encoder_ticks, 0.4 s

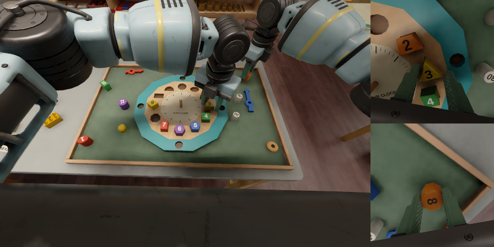R joints 117 26 -81 60 81 -92 -14, 667 -229 41, 0 0 -100, 74 -68 1, 30. L joints 128 -1 -98 78 96 -83 48, 504 -76 50, 0 0 -100, -51 -86 0, 38. Torso joints 299. Base. Head 1 60. Camera 214 2 422, 50 1 -87, 2 -100 0
3381,2342,1132,2726,2970,996,1885,30,3508,2036,928,2936,3141,1105,2591,38,299,0,0,2048,2064,2731

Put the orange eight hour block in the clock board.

3436,2342,1135,2771,3004,944,1907,24,3554,2078,943,2965,3178,1081,2576,45,297,0,0,2048,2064,2730
